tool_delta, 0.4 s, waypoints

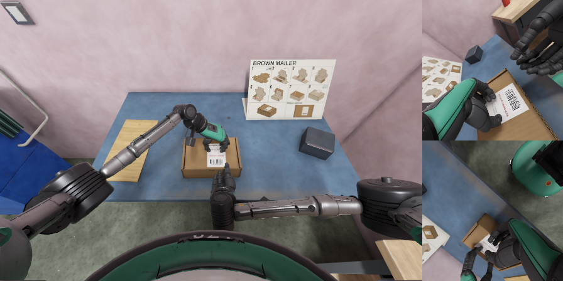R 56 518 276, 3 15 99, 12 98 -15, 18, tips 15 31 125, 21 63 125, 4 64 125, -13 64 122, -27 66 109. L 18 560 390, -1 100 0, -100 -1 -5, 36, tips 15 -21 124, 21 -72 126, 4 -72 125, -13 -73 122, -28 -75 109. Base. Head 0 52. Camera 1485, 0 79 61, 100 0 0

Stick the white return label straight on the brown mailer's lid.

R577496500504500500499t500500500i500499500m500500500l500500500 L506499518500501500499t500500500i501500500m500500500l500500500 B500500500
